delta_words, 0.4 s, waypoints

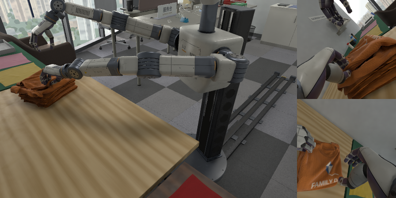R -534 359 1023, -5 100 1, -80 -4 -60, 46, tips 15 16 124, 21 77 125, 4 78 125, -13 78 122, -27 80 109. L -483 482 885, -55 83 10, 73 54 -41, 0, tips 16 -41 123, 21 -57 125, 4 -55 125, -12 -51 122, -28 -54 109. Base. Camera 1387, 0 55 84, 100 0 0

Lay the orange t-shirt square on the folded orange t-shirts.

R right 0 open 1t500500500i500500500m500500500r500500500l500499500 L right 4 up 2 near 7 tipaway 1 ccw 2 tipleft 2 close 1t501489496i499508497m500505498r500500500l500499500 B500500500
